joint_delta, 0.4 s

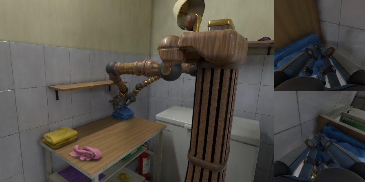R joints 50 91 -120 91 61 -27 -83, 861 -307 108, 57 20 -80, -72 59 -37, 2, tips 0 -8 183, 11 1 184, -4 14 182, -10 1 184. L joints 1 91 -124 75 56 -42 -49, 858 -159 107, 58 -19 -79, 73 55 40, 0, tips 0 7 182, 11 -2 184, -5 -13 182, -12 0 184. Torso joints 383. Base. Camera -273 1060 592, 57 -81 -17, -81 -58 3

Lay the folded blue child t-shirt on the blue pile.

R489495496479513508487498t500515492i476500488m505481489r521499490 L492491501476508507486499t500487492i477502489m505521488r522501488 B500500500
